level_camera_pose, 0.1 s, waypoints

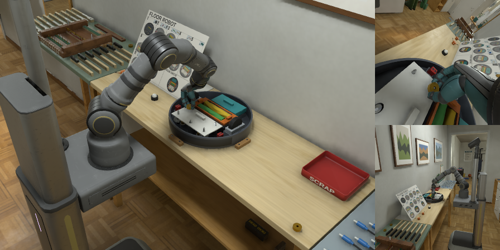R 13 853 1305, 9 99 -12, -61 15 78, 18, tips 12 23 105, 20 54 105, 5 53 105. Base. Camera 922, 0 59 81, 100 -1 0
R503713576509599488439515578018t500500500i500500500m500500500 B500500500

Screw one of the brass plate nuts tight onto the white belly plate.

R503713576503599485481515597004t503515496i499494498m500494498
